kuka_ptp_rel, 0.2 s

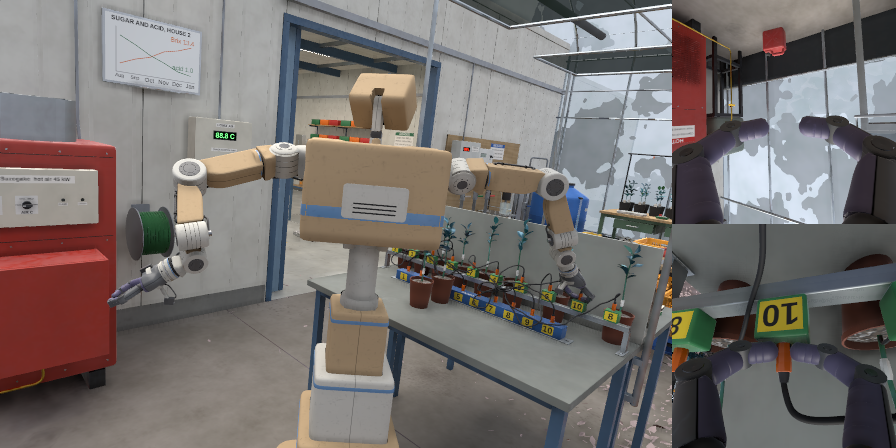R joints 29 97 -109 77 10 -17 61, 120 -829 136, 27 -60 -75, 91 41 1, 9, tips 0 -13 129, 0 13 130. L joints -66 64 -73 88 73 -67 64, -276 679 170, -18 84 -50, -98 -21 0, 25, tips 0 21 130, 0 -20 131. Torso joints 637. Base. Camera -1376 177 625, 98 -6 -18, -4 -100 9

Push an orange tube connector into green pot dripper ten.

R: PTP_REL {A1 -1.29, A2 -0.32, A3 -2.07, A4 2.76, A5 6.22, A6 -7.65, A7 -0.71}
R: GRIP(20.8)
R: SET_thumb({thumb_x 0.0, thumb_y -4.2, thumb_z 0.2})
R: SET_index({index_x 0.0, index_y 4.4, index_z 0.2})
L: PTP_REL {A1 -0.03, A2 0.02, A3 0.17, A4 -0.14, A5 -0.54, A6 0.10, A7 0.43}
L: GRIP(24.6)
